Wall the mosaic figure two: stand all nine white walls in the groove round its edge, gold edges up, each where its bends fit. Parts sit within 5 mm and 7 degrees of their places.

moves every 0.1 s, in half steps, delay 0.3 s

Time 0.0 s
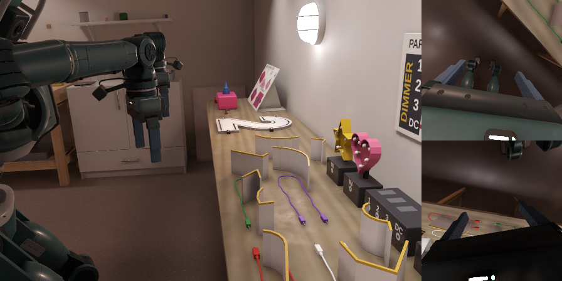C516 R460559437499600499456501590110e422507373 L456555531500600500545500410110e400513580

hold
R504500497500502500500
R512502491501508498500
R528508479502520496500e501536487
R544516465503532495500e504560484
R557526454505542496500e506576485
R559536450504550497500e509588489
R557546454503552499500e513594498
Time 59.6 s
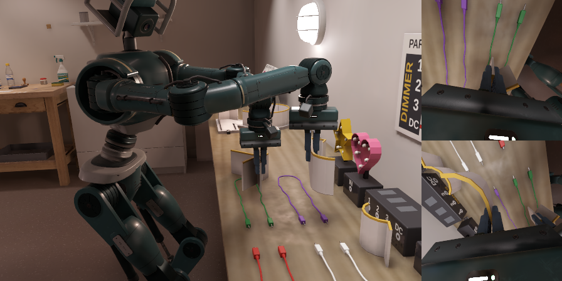C516 R558575459499600500403499523005e487532440 L531592492500600500400500499005e522534566

R501498523 L455470564
R503496549 L440486584
R502496583 L435498592
R504494609 L438504587
R505496624 L453510565
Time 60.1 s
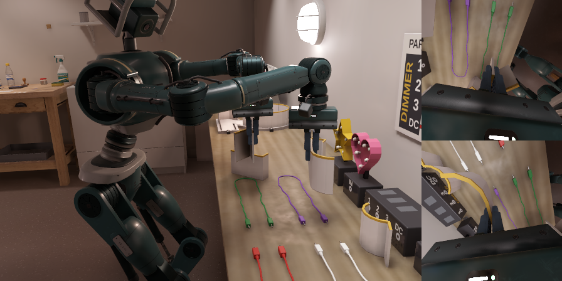C516 R558575461499600500403499523005e487532441 L525574500501600500400501499005e525524574

R505498619 L468512542
R502502592 L484508521
R500506562 L494504506
R500506530
hold
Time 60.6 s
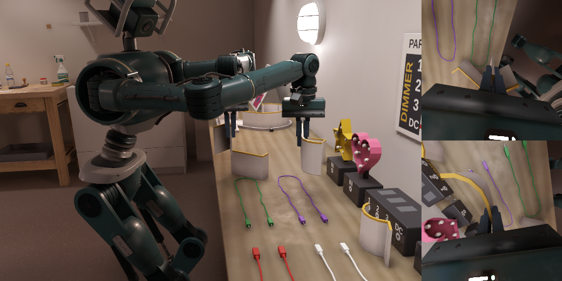C516 R559574489499600499403499523005e495532452 L511575519501600500400501499005e529525591

hold
R500500500 L500500500
hold
B501502504
B502506511
B504510519
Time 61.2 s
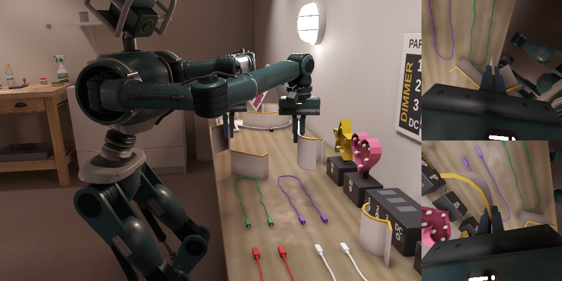C516 R559575497499600499403499523005e497533457 L510575520501600500400501499005e529525592

B506514526
B507518534
B508522541
B509525547
B510528553
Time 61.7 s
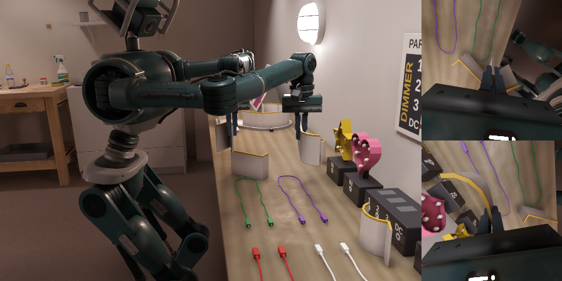C516 R564575507499600499402499518005e504533464 L514575527501600500400501493005e530525600

B511531558
B512534563
B513535566
B513537570
R500500500 B513538572
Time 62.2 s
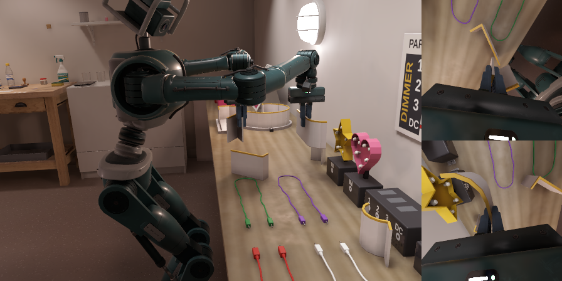C516 R576575546499600499400499500005e526533493 L524575556500600500403501475005e526525631

B513539573
B513540573
B513540574
B513538572
B513537570
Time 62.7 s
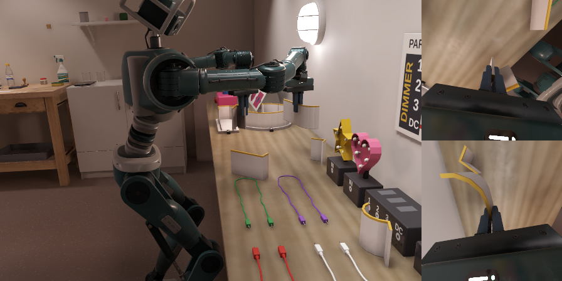C516 R582575604499600499404499474005e547533539 L529575600500600500413500451005e511525673

B513536567
B512534564
B511532560
B510529555
B510526549
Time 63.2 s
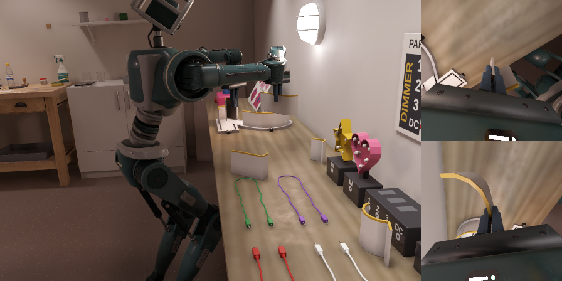C516 R572575662500600499414499449005e556533591 L522575645500600500429500429005e485525710

B509523543
B507519536
B506515529
B504511521
B503507514
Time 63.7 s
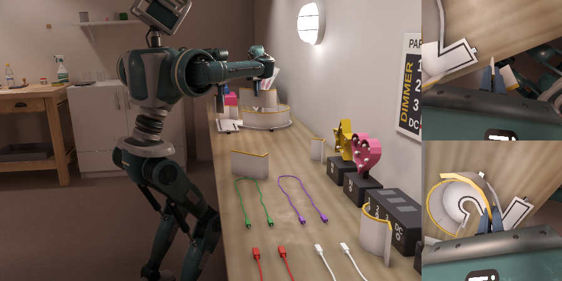C516 R555575703500600499426499433005e553533629 L509575676500600500445500417005e460525732

hold
hold
hold
hold
hold
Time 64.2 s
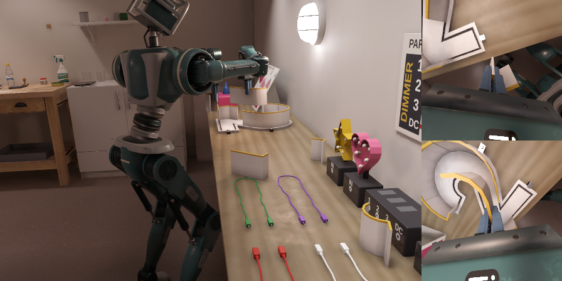C516 R546575716500600499431499428005e550533643 L503575686500600500451500413005e450525738

hold
hold
R517504514
R535508528
R548518538
